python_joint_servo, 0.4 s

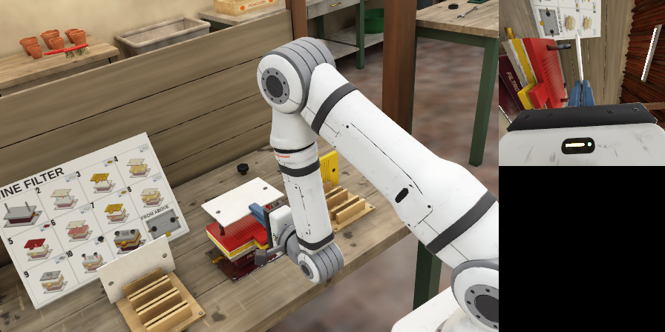R joints 76 52 137 9 -99 -88, 151 -530 158, 7 -100 -1, 0 -1 100, 3. Torso joints 565. Base. Camera 498 213 771, -37 -78 -52, -86 49 -14
arm.servo_j([1.335, 0.910, 2.393, 0.164, -1.724, -1.544])
arm.gripper.move(0.003)
torso.move(0.565)
base.move(0.000, 0.000, 0.000)

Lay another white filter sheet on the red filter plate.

arm.servo_j([1.336, 0.936, 2.380, 0.163, -1.736, -1.541])
arm.gripper.move(0.000)
